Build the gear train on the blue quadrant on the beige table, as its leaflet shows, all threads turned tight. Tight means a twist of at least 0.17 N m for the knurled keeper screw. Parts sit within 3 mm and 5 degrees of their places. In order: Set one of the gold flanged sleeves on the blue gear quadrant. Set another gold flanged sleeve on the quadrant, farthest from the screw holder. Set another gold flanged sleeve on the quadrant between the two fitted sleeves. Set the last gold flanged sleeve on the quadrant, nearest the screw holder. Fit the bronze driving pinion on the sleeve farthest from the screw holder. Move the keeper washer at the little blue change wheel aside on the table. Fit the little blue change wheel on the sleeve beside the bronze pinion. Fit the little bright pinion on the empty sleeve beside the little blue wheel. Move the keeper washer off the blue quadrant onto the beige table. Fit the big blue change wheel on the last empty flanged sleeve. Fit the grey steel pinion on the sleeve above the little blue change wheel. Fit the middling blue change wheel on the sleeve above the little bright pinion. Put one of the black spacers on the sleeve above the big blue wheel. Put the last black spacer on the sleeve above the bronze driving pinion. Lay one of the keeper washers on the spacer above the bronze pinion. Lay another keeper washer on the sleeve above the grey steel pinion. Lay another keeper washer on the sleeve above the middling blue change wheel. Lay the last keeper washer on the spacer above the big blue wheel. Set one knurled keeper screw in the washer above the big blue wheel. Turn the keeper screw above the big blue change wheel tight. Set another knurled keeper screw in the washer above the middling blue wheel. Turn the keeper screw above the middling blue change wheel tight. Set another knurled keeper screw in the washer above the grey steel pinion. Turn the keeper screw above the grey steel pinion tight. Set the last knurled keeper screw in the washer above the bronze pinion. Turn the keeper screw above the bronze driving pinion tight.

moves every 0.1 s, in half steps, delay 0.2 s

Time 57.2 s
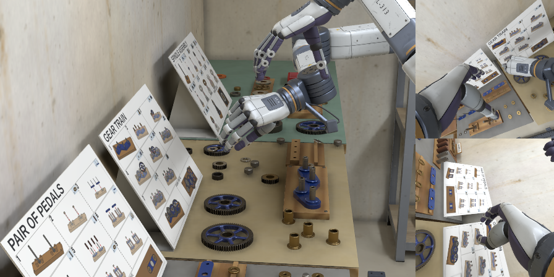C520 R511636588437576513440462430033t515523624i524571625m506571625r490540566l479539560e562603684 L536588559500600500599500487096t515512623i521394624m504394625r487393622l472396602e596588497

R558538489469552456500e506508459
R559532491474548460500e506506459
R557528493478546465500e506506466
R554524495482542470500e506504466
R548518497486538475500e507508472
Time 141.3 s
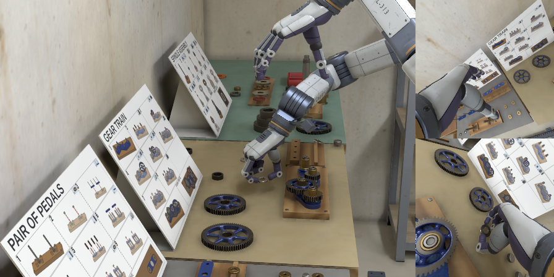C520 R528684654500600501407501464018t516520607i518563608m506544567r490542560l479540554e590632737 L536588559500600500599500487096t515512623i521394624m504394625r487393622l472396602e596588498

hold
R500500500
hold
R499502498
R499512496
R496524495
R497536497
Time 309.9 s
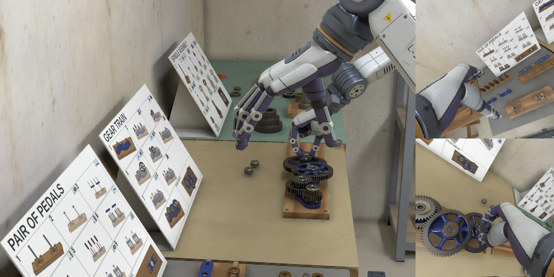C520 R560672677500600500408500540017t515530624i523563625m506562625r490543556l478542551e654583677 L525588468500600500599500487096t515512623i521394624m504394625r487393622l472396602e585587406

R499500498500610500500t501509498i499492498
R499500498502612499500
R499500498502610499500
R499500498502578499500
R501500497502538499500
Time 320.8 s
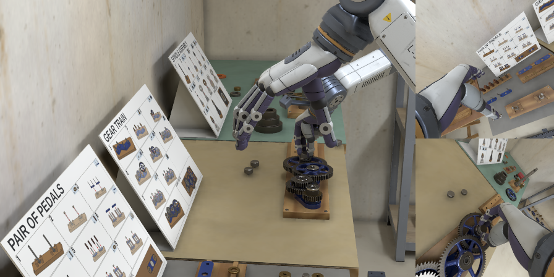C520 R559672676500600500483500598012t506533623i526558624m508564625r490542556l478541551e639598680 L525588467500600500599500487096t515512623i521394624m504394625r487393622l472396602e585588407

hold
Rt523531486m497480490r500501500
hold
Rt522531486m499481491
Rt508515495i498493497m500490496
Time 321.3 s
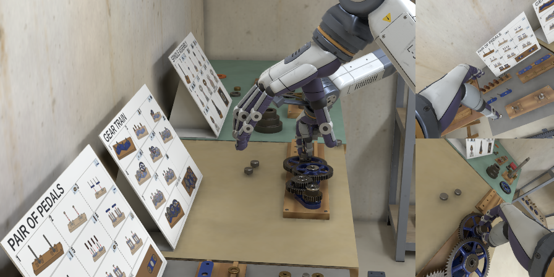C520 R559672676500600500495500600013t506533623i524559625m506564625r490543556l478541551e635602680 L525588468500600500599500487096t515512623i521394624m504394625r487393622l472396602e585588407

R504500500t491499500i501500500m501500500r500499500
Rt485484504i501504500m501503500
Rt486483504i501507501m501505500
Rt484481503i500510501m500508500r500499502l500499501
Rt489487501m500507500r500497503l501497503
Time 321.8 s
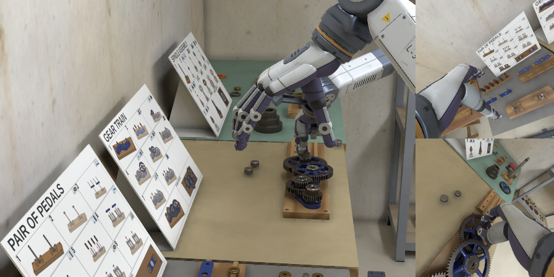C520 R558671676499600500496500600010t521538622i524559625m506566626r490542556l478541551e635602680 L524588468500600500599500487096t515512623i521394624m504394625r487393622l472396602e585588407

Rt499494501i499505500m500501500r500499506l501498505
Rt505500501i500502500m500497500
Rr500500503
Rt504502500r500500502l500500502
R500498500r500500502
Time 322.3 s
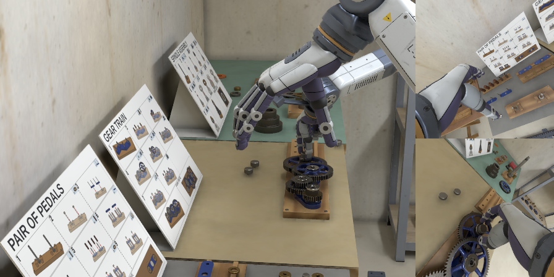C520 R559672676500600500496500600031t512523625i524569626m506570626r490541562l479539556e635602680 L525588468500600500599500487096t515512623i521394624m504394625r487393622l472396602e585588407

Rr500500502l500500502
R500490500r500500502
R500478500r500500502l500500502
R502468506500498500500
R508468516500492500500
R516476532500482500500
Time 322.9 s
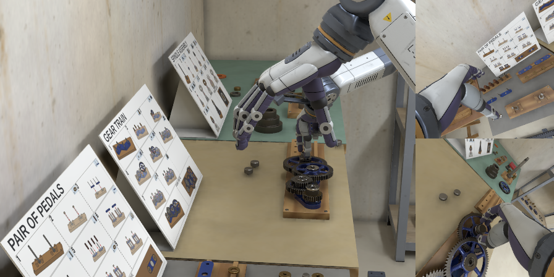C520 R559670676500600500496500600029t515524625i524569626m506569626r490540566l478539559e636602680 L525588468500600500599500487096t515512623i521394624m504394625r487393622l472396602e585588407

R525486550500472500500
R532498563500464500500
R537502570500462500500e570434487
R537506570500460500500
R535506570500460500500
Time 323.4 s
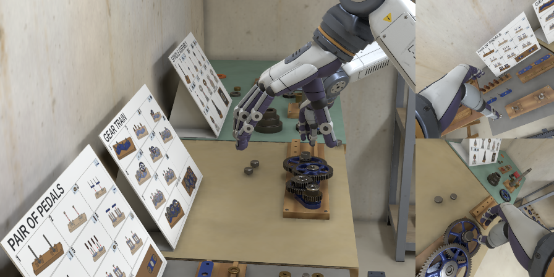C520 R564665685500600500479500598029t515524625i524569626m506569626r490540566l478539560e646590679 L525588468500600500599500487096t515512623i521394624m504394625r487393622l472396602e585588407

R536508572500460500500
R535508570501462502500
R536508572501462502500
R535508570500460500500
R533506565498462501500
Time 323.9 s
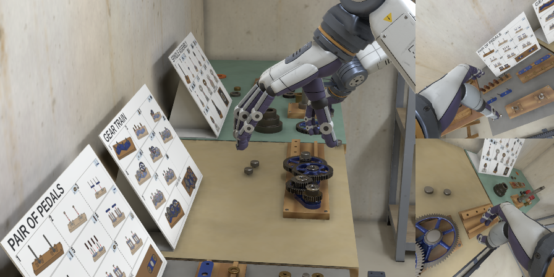C520 R572667702501600500448500585029t515524625i524569626m506569626r490540566l478539560e658578675 L525588468500600500599500487096t515512623i521394624m504394625r487393622l472396602e585588407

R531506561498464501500
R527506556500468500500
R523504551503472501500e494500502
R522504547503476501500e516524503
R521504544501476502500
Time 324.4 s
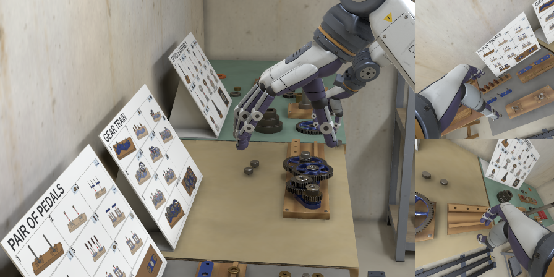C520 R581669718501600499425501566029t515524625i524569626m506569626r490540566l478539560e658570673 L525588468500600500599500487096t515512623i521394624m504394625r487393622l472396602e585588407

R524506547500472500500
R526506552500468500500
R528510558500466500500
R526514559500464500500
R524520553500466500500
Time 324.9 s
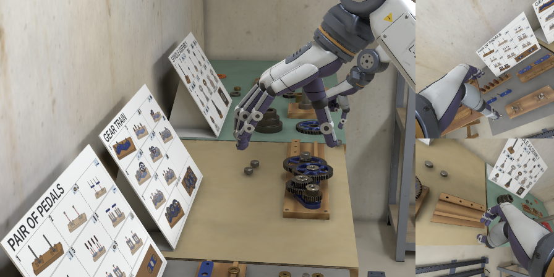C520 R587670730500600500412500548029t515524625i524569626m506569626r490540566l478539560e663581674 L525588468500600500599500487096t515512623i521394624m504394625r487393622l472396602e585588407

R521524545500472500500
R514526531502482499500
R509524518502490499500
R505518507
R503510501
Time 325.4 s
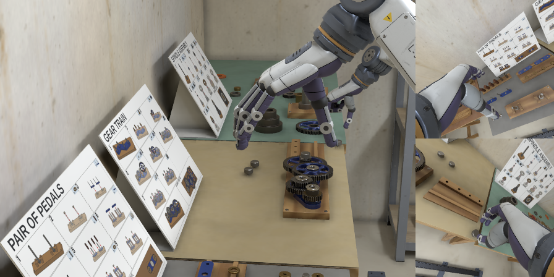C520 R593675742500600500403500525029t515524625i524569626m506569626r490540566l478539560e658593677 L525588468500600500599500487096t515512623i521394624m504394625r487393622l472396602e585588406

hold
hold
hold
R499516503t500498500i500502500m500502500
R497532503
R497544503
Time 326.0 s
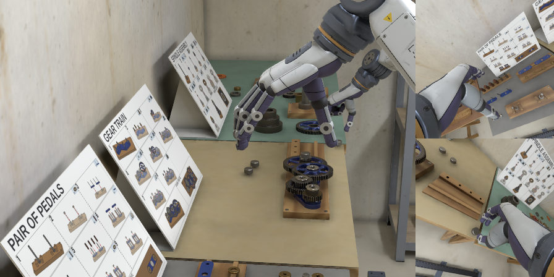C520 R593677743500600500403500523029t515524625i524569626m506569626r490540566l478539560e656594678 L525588468500600500599500487096t515512623i521394624m504394625r487393622l472396602e585588407

R499544503
R501536502
R500526500
hold
hold
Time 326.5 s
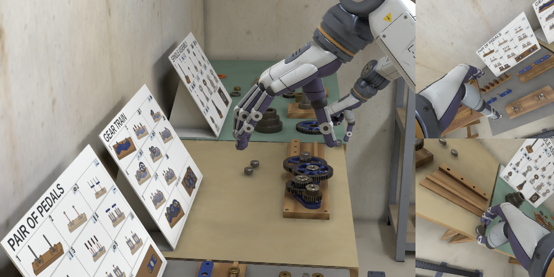C520 R593686743500600500403500523033t514522625i524571626m506571626r490540566l478539560e650597679 L525588468500600500599500487096t515512623i521394624m504394625r487393622l472396602e585588407

hold
Rt501507500i500493500m500494500
Rt501503500i500497500m500498500
Rt501508499i499496499m500496499r500500499l501500499
Rt500505500i500494500m500494500r500499500l501500500
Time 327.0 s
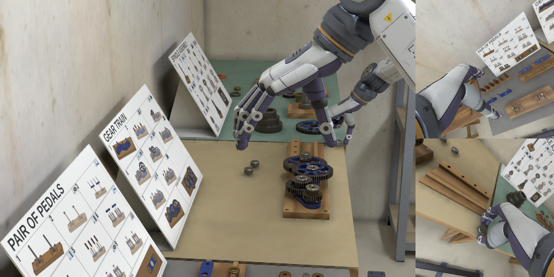C520 R593688743500600500403500523030t515524625i524569626m506570626r490540566l478539560e649598679 L525588468500600500599500487096t515512623i521394624m504394625r487393622l472396602e585588407

Ri500495500m500495500r500499500
Rt500498500i500501500m500495500
Rt500504499i499498499m500499499r500501500
Rt501511497i499494498m500497498r500501498l500500498
Rt501514496i499492498m500496498r500500497
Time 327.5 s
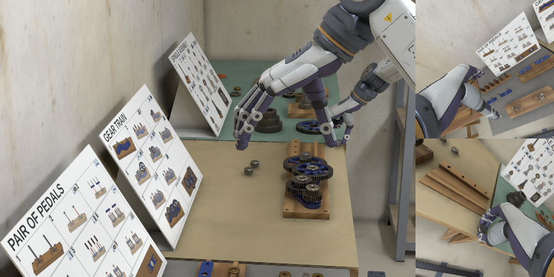C520 R593688743500600500403500523020t515529625i524564626m506563626r490540566l479539560e649598679 L525588467500600500599500487096t515512623i521394624m504394625r487393622l472396602e585588407

Rm500495498r500500497l501500497
R500498500r500500497
R500486500r500500497l501501497
R499470498500498500500m499494498r500500497
R497460493500494500500
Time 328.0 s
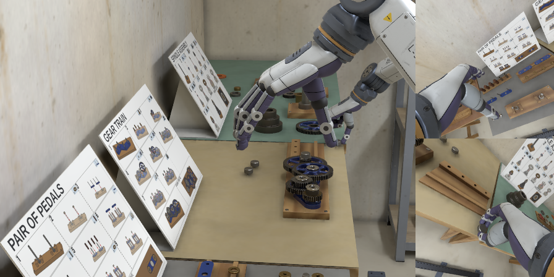C520 R593688743500600500403500523017t515531624i524563625m506563625r490540563l479539557e650598679 L525588468500600500599500487096t515512623i521394624m504394625r487393622l472396602e585588407

R497458486500488500500r500500497l500500498e528500494
R490466474500476500500
R486474463501466502500
R482484453500460500500r499501498l500501498
R484486452498460501500
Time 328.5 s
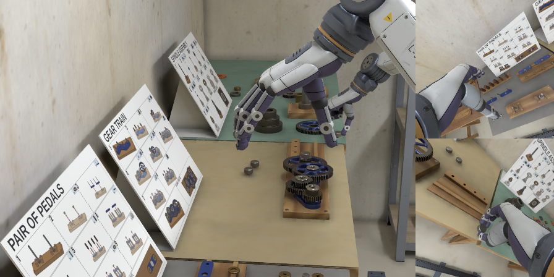C520 R592679741500600500401500515017t515531624i524563625m506562625r491540558l479540553e655597678 L525588467500600500599500487096t515512623i521394624m504394625r487393622l472396602e585588407

R482488451498458501500
R482490451498458501500i499492498m501495498r500502499l500501499
R482490451500458500500
R484490452500458500500
R484490452500458500500
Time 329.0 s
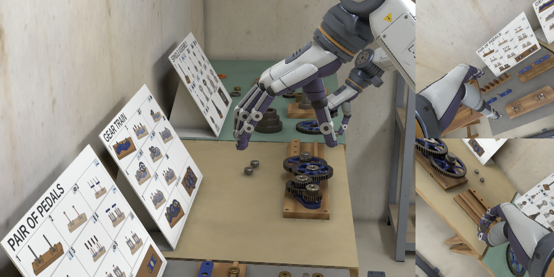C520 R588676729500600500402500481017t515531624i524563625m506562625r490541556l479541551e656597678 L525588468500600500599500487096t515512623i521394624m504394625r487393622l472396602e585588407

R482490453500458500500
R482490451499458498500
R482490451497458499500i498494498m499496499
R484492451498458501500
R484492451500458500500
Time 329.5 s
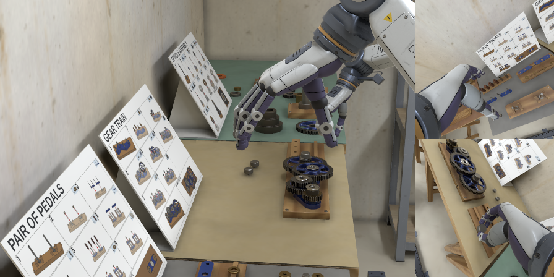C520 R583674717500600501415500447017t515531624i524563625m507562625r490542556l478542551e654597678 L525588468500600500599500487096t515512623i521394624m504394625r487393622l472396602e585588407

R484490452500458500500
R482488453500458500500
R482490453500458500500
R482490451499458498500
R484490451499458498500
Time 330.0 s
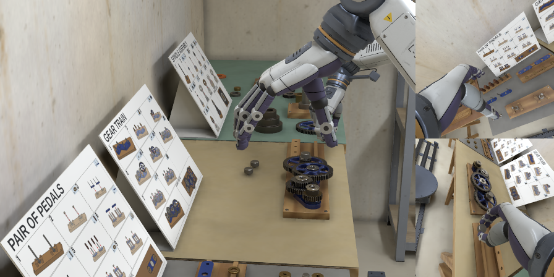C520 R579671706500600500439500421017t515531624i523563625m506563625r490542556l478542551e650597679 L525588468500600500599500487096t515512623i521394624m504394625r487393622l472396602e585588407

R484490451498458501500
R484490452498458501500
R482490453500458500500
R482490453500458500500
R482490451500458500500
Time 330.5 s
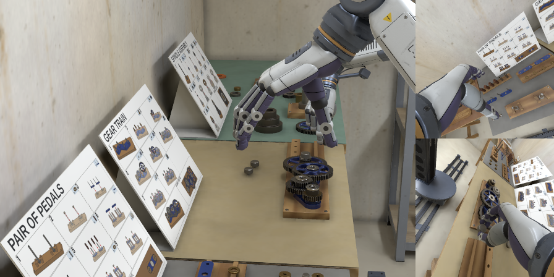C520 R575669694499600500471500404017t515531624i523563625m506563625r490542556l478542551e644597680 L525588468500600500599500487096t515512623i521394624m504394625r487393622l472396602e585588407

R482490451499458498500
R482490451499458498500
R484490452500458500500
R484490452500460500500
R482490453500458500500t502511497i499492498
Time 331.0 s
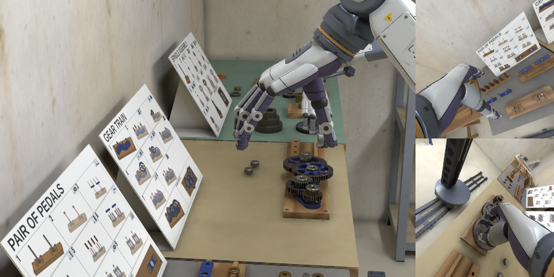C520 R570667682500600500507500400017t515531624i523563625m506563625r490542556l478542551e637597680 L525588468500600500599500487096t515512623i521394624m504394625r487393622l472396602e585588407

R482490451499458498500
R482490451499458498500e460492500
R484490451498458501500e461492500
R482490453498458501500e461492498
R486492456500460500500e462498495
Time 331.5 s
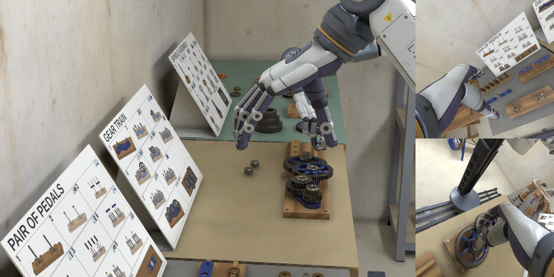C520 R566664670500600500541500409017t515531624i524563626m506562625r490542556l478542551e629596680 L525588468500600500599500487096t515512623i521394624m504394625r487393622l472396602e585587406

R485492461500466500500e464496496
R488494468500472500500
R491494476500480500500
R494496485500488500500
R499500492
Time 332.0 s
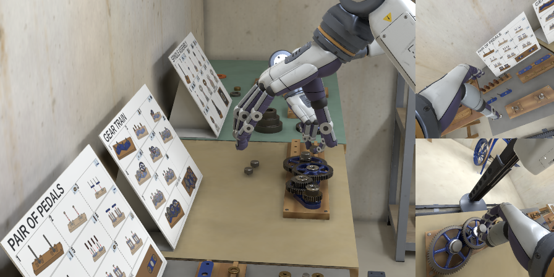C520 R562662660500600500567500426017t515531624i524563626m506562625r490542556l478542551e620595679 L525588468500600500599500487096t515512623i521394624m504394625r487393622l472396602e585587406

R500504496500498500500
R501506497
R499506498
hold
hold
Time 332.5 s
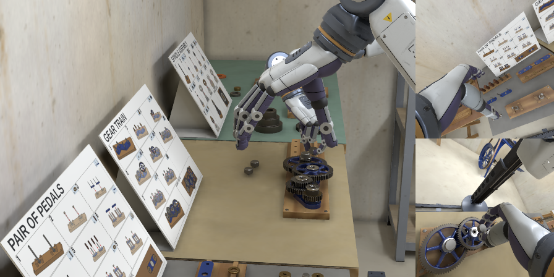C520 R562662658500600500572500430017t515531624i524563626m506562625r490542556l478542551e618595679 L525588468500600500599500487096t515512623i521394624m504394625r487393622l472396602e585587406

hold
R500512500
R498524501
R498536501
R499536503
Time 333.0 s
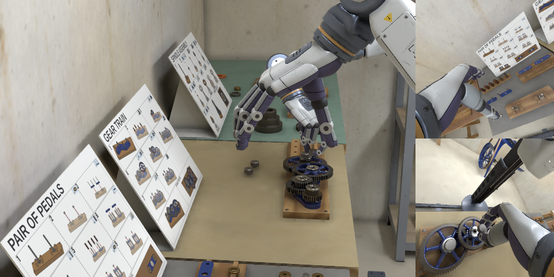C520 R562664658500600500571500430017t515531624i524563626m506562625r490542556l478542551e618595679 L525588467500600500599500487096t515512623i521394624m504394625r487393622l472396602e585587406

R501530502
R500520500
hold
R500504500t501511497m500495498
Rt501513496i499491497
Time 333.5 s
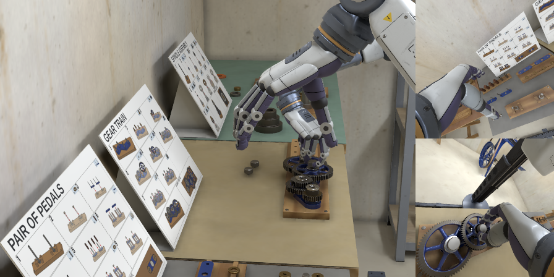C520 R561671658500600500571500430017t515531624i524563625m506563625r490542556l478542551e616597678 L525588467500600500599500487096t515512623i521394624m504394625r487393622l472396602e585587406

Rt501515496m500494498
Ri498490497
R500504500500522500500t501516495m500494497
R500504500500564500500
R501502502500598500500
R501502502500612500500
R500502500500614500500
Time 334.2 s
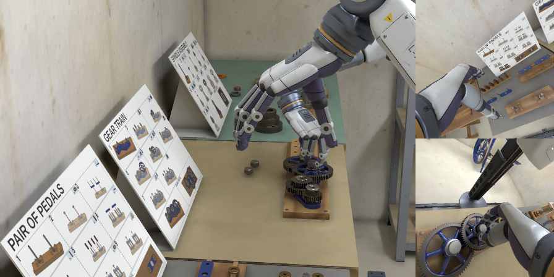C520 R561671658500600500559500419016t515531624i524562625m506562625r490542556l478542551e619597679 L525588467500600500599500487096t515512623i521394624m504394625r487393622l472396602e585587406

R500502500499614503500
R500500500499614503500
R503500501501614502500e605498490 Le499500498
R500500500500610500500
R500500500499598503500t504515496m500493498
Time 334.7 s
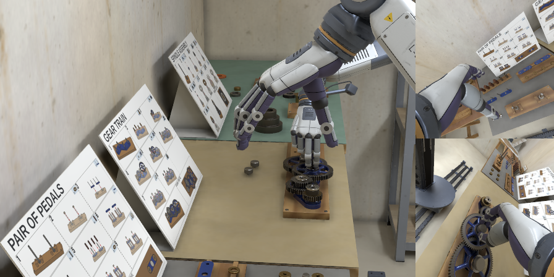C520 R562671658500600500470500405016t514531624i524562625m506562624r490542556l478542551e642596680 L525588467500600500599500487096t515512623i521394624m504394625r487393622l472396602e585587406

R501500502499590503500t504512497i498492497m500495499r500501499
R500500500500580500500t504511497
R502500499500572500500t503513496m500494498e529494493
R502500499500568500500i499490497r499500500
R502500499500570500500t503515496e517508494 Le500500500
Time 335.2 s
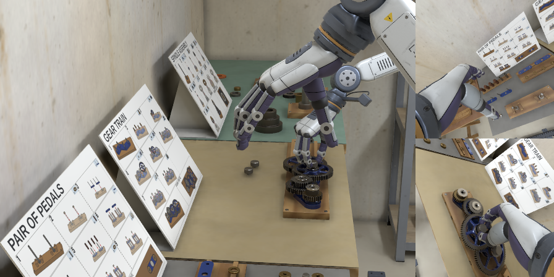C520 R562671658500600500409500458017t515531624i523563625m506563625r490543555l478542551e659595677 L525588467500600500599500487096t515512623i521394624m504394625r487393622l472396602e585587406

R502500499500570500500m500493497
R502500499500570500500
R502500499500576500500i498489496
R499500498500588500500
R499500498502600499500
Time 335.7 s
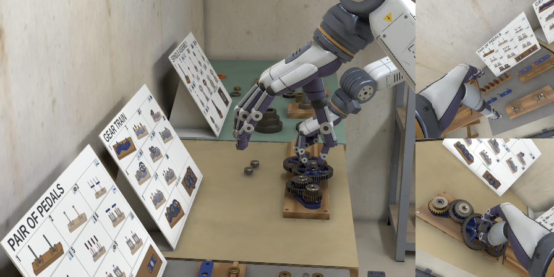C520 R562671658500600500401500514016t514532624i524563625m506563625r489543555l478542551e662596676 L525588468500600500599500487096t515512623i521394624m504394625r487393622l472396602e585587407

R499500498502608499500
R500500500501610497500
R500500500499614498500
R500500500501614497500e362494503
R500500500501616497500t504515495i497490497 Le498502501
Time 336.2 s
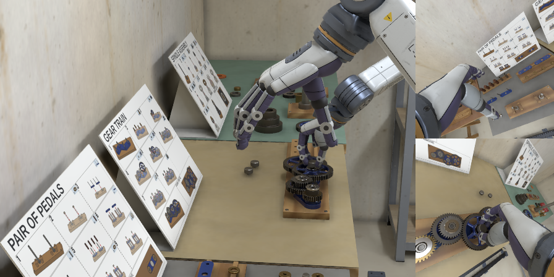C520 R562671657499600499442500582016t514531624i524562625m506563625r489543555l478542551e644597680 L525588468500600500599500487096t515512623i521394624m504394625r487393622l472396602e585587407

R499500498501606497500
R499500498501568497500e430494490
R499500498500528496500
hold
R502500499499502498500
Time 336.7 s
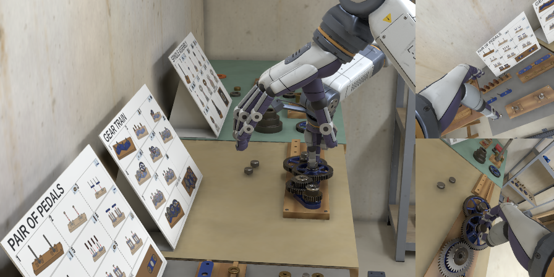C520 R562671657499600500523500597016t515531624i523563625m506563625r489543555l478542551e619597679 L525588468500600500599500487096t515512623i521394624m504394625r487393622l472396602e585588407

hold
Rt503512497i499490497m500495499
hold
R500500500500498500500t501506499i499495499m500497499
R500500500500496500500t499500500i499500500m500500499
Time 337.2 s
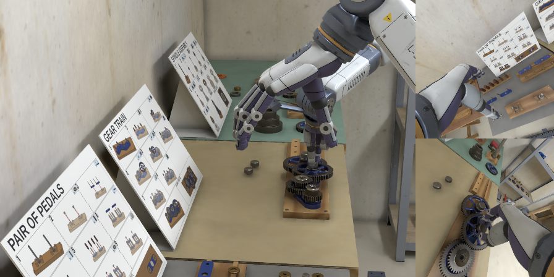C520 R562671657500600500526500597016t515531624i524563625m506563625r489543555l478542551e617596679 L525588468500600500599500487096t515512623i521394624m504394625r487393622l472396602e585588407

R500500500500470500500t500498500i499503500m500503500
R500500500500430500500t500496500i500504500m500504500
R500500500500396500500i500504500m500504500
R503498501500384500500
R503498501500380500500t500498500r500499502l500499501
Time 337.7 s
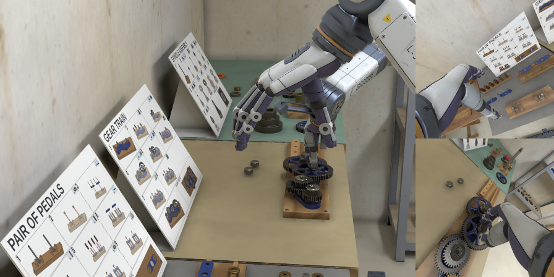C520 R561671657500600500496500600023t515528624i523567626m506566625r489543555l478542551e622596680 L524588467500600500599500487096t515512623i521394624m504394625r487393622l472396602e585588406

R501498502500380500500r500498506l501498505
R500498500501384502500r500499504l500499504
R500498500501394502500r500499506l501499506
R501498502499404503500r500499505
R499500503498416501500m501501500r500499505l501499504e541492489
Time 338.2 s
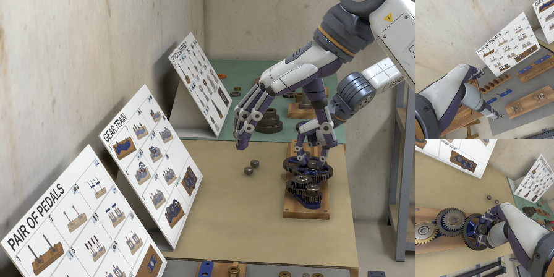C520 R562671657501600500414501552028t515525624i523569626m506568625r490541560l478540555e653597678 L525588468500600500599500487096t515512623i521394624m504394625r487393622l472396602e585588407

R500500504499426503500r500500502
R499500503499430503500l500500501
R499500503500430500500
R498498501500432500500
R500500500500430500500
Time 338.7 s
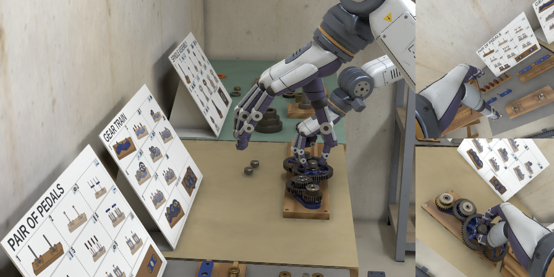C520 R562671657500600500401500487028t515525624i523569626m507569625r490540566l479539560e662595676 L525588468500600500599500487096t515512623i521394624m504394625r487393622l472396602e585588406

R500500500498428501500
R499500498498416501500
R499500498498404501500
R499502498500392500500
R498502501500384500500
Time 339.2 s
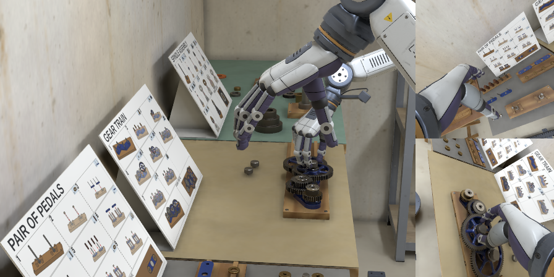C520 R562671658500600500428500431028t515525624i523569626m507569625r490540566l479539560e655595678 L525588468500600500599500487096t515512623i521394624m504394625r487393622l472396602e585588406

R498500501500380500500
R500502500500378500500
R500502500500378500500e395500494 Le500502500
R500502500502378499500
R501500502502380499500
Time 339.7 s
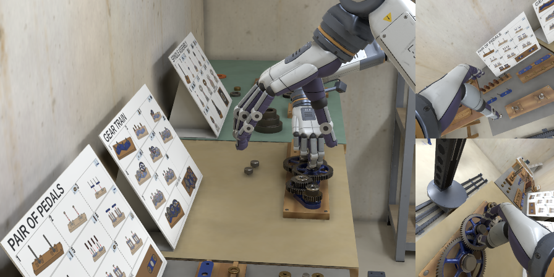C520 R562671658499600500518500402028t515525624i523569626m507569625r490540566l479539560e632597680 L525588468500600500599500487096t515512623i521394624m504394625r487393622l472396602e585588406

R500502500502380499500
R500500500502378499500e434496484
R500500500502380499500
R501500502502412499500
R501502502502456499500
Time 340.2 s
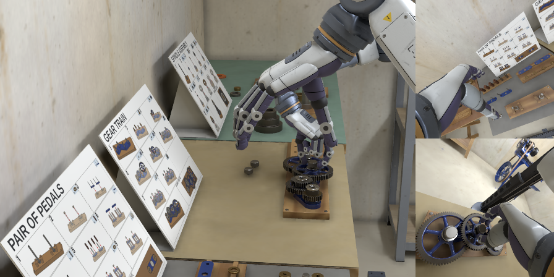C520 R562671657499600499593500464028t515525624i523569626m507569625r490540566l479539560e612597677 L525588468500600500599500487096t515512623i521394624m504394625r487393622l472396602e585588407

hold
hold
hold
Rt500505500i500494500m500495500
R499500498
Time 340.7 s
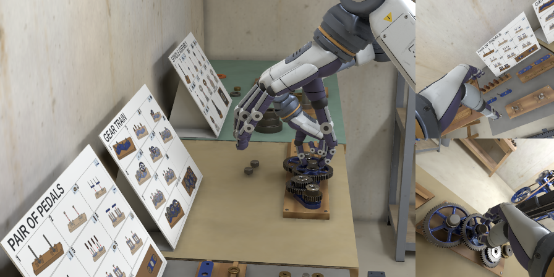C520 R562671658500600500600500493028t515525624i523569626m507569625r490540566l479539560e609597676 L525588468500600500599500487096t515512623i521394624m504394625r487393622l472396602e585587406

Rt500505500i500494500m500495500
Rt500499500i500495500m500495500
Rt500501499i500497499m500499499
Rt500507498i499496498m499498499l500500499
Rt501512497i499495498m499497498r500500497l501500497
Rt501513497i499494498m500496498
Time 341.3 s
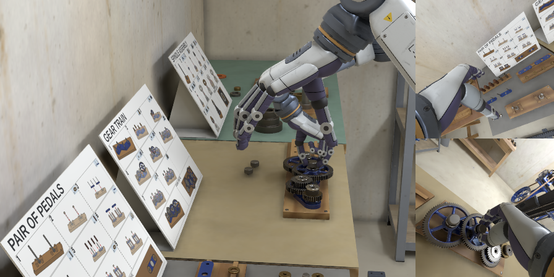C520 R562671658500600500600500493019t515528624i524562626m507563625r490540566l479539560e609597676 L525588468500600500599500487096t515512623i521394624m504394625r487393622l472396602e585587406

R500500500500514500500r500500497l501501497
R502500499500554500500m500496499r500500497l501500497
R502500499500594500500l500500498e529500510
R502500499500616500500t501511497r500501497l500500498
R502500499500620500500
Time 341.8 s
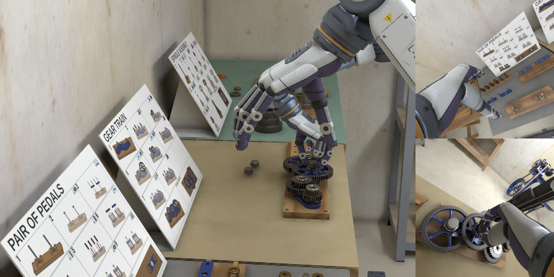C520 R562671658500600500596500471017t515530624i524562625m506563625r490540561l479539555e609597677 L525588467500600500599500487096t515512623i521394624m504394625r487393622l472396602e585587406

R502498499500622500500r500501497l500501498
R502498499500622500500
R501498497499622503500
R501498497499620503500r500501498l500501499
R499498498501622502500
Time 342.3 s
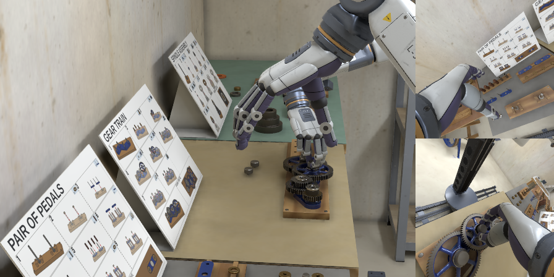C520 R562671658501600501526500403017t514530624i524562625m506563625r490541558l478540552e625598680 L525588468500600500599500487096t515512623i521394624m504394625r487393622l472396602e585588407

R499498498500620500500
R499496498501614502500e599496486 Le499500498
R500498500501604502500
R499498498501590502500
R500498500501580502500
